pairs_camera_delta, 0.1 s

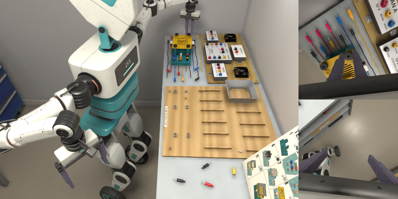R -215 253 860, 6 72 69, -74 50 -45, 128. L 287 -478 1757, 6 72 69, 90 25 -34, 25. Base. Camera 993, -6 -72 -69

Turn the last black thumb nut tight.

R: position x=+0 y=+0 z=+0 | L: position x=+0 y=-1 z=+1 rotation rx=+1.6 ry=+18.4 rz=+17.6 grip=+15
